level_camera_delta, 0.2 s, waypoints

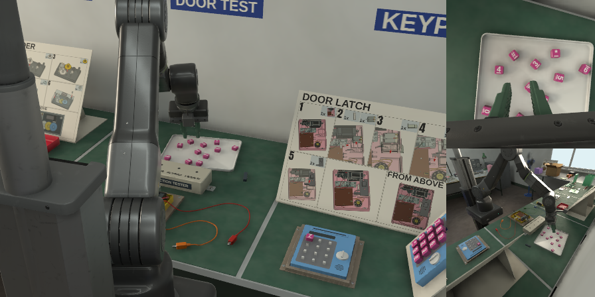R -89 710 1395, 4 93 36, 100 -4 0, 28. Base. Camera 1562, 0 48 88, 100 -1 0

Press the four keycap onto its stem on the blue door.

R469512530502510504500 B500500500
